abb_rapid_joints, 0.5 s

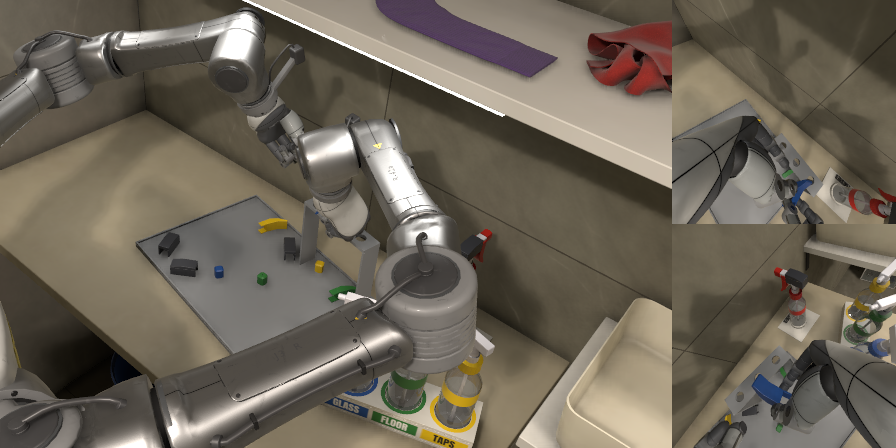R joints 95 38 -80 81 -95 66 -35, 686 67 242, 18 74 -65, 40 -66 -63, 8, tips 16 33 134, 17 65 135, 7 48 68, -11 47 60. L joints 75 55 -48 92 -107 84 -48, 699 124 298, 29 -71 -64, -40 -70 59, 9, tips 16 -33 134, 17 -69 136, 6 -47 80, -11 -44 71. Torso joints 714. Base. Camera 29 -606 976, 55 55 -63, 76 -65 10
T_ROB_R: MoveAbsJ [94.8,37.7,-80.3,81.4,-95.4,66.2,-34.8], vmax, fine, tool0;
T_ROB_R: g_MoveTo 7.9;
T_ROB_R: Set_thumb [15.7,32.8,133.7];
T_ROB_R: Set_index [16.8,65.5,135.0];
T_ROB_R: Set_middle [7.5,48.3,67.9];
T_ROB_R: Set_ring [-11.5,46.7,60.3];
T_ROB_L: MoveAbsJ [74.7,55.1,-48.4,91.8,-106.6,83.8,-48.0], vmax, fine, tool0;
T_ROB_L: g_MoveTo 8.7;
T_ROB_L: Set_thumb [15.6,-32.8,134.4];
T_ROB_L: Set_index [16.8,-68.6,136.0];
T_ROB_L: Set_middle [6.4,-46.9,80.0];
T_ROB_L: Set_ring [-10.8,-43.9,71.0];
Set_torso [713.9];
Set_base [0.0,0.0,0.0];

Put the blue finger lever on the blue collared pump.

T_ROB_R: g_MoveTo 0.0;
T_ROB_R: Set_thumb [17.5,52.3,127.4];
T_ROB_R: Set_index [20.1,46.1,127.4];
T_ROB_R: Set_middle [7.4,48.4,67.8];
T_ROB_L: MoveAbsJ [74.7,55.4,-48.3,91.8,-106.3,83.9,-48.3], vmax, fine, tool0;
T_ROB_L: g_MoveTo 9.1;
T_ROB_L: Set_thumb [15.4,-32.7,134.4];
T_ROB_L: Set_index [16.7,-68.5,136.0];
T_ROB_L: Set_middle [6.3,-47.0,80.2];
T_ROB_L: Set_ring [-10.8,-43.9,71.1];
Set_base [-0.1,0.0,0.0];
